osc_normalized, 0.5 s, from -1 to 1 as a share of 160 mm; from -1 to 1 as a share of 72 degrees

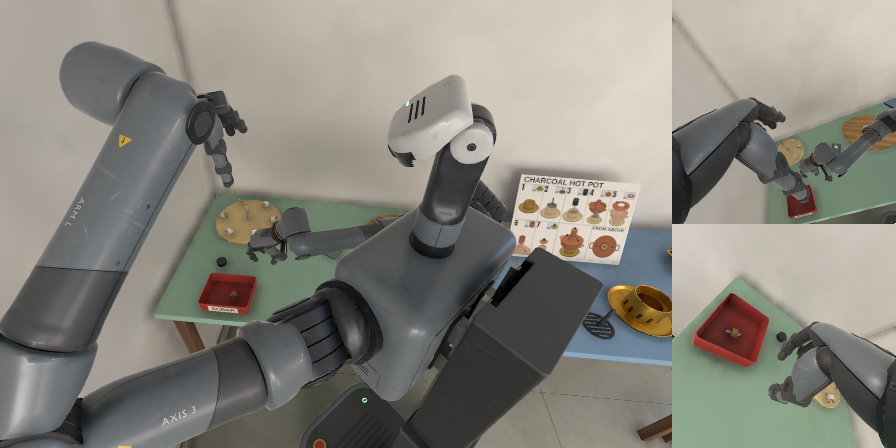R 532 24 876, 9 -8 -99, 86 50 3, 24, tips 17 18 124, 26 74 125, 6 44 75, -13 40 66. L 361 149 1381, 0 -33 -94, -77 61 -21, 96, tips 17 13 122, 29 -106 123, 6 -107 125, -18 -107 121. Base. Camera -102 363 1678, 51 -52 -68, -68 -73 5

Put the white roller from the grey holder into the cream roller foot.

[-0.133, -0.713, 0.000, -0.073, -0.061, -0.176, 0.50, 0.000, 0.000, 0.000, 0.000, 0.000, 0.000, 0.000, 0.000, 0.000, 0.000, 0.000, 0.000, 0.000, 0.000, 0.000, 0.000, 0.000, 0.000, -1.00, 0.000, 0.000, 0.000, 0.000, 0.000, 0.000, 0.000, 0.000, 0.000, 0.000, 0.000, 0.000, 0.000, 0.000, 0.000]
